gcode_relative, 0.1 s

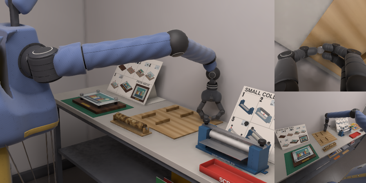R 956 -450 17, 0 0 -100, -54 84 0, 12, tips 0 -19 159, 15 15 160, -15 16 160. Camera -678 -1639 766, 64 71 -29, 74 -67 1

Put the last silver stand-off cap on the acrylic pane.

G91 G1 X-0.2 Y0.5 Z9.2 A0.0 B0.0 C0.0 S0.0
